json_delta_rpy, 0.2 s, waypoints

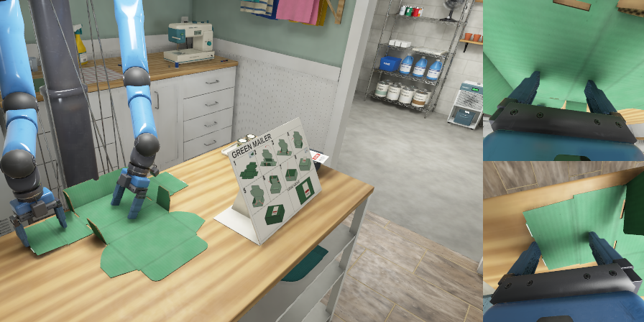R 471 -348 22, 9 6 -99, -3 100 6, 94. L 518 -122 20, 1 -46 -89, 100 2 0, 88. Base. Camera 1361 -560 711, -56 67 -48, 74 67 8

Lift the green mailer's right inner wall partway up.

{"right": {"position": {"x": -2.1, "y": 9.5, "z": 19.9}, "rotation": {"roll": 3.5, "pitch": -8.0, "yaw": -0.9}}, "left": {"position": {"x": -2.9, "y": 0.1, "z": -17.9}, "rotation": {"roll": 0.9, "pitch": -0.2, "yaw": -0.3}, "grip": 0.94}, "base": {"forward": 0.0, "left": -0.3, "turn_left": 0.0}}
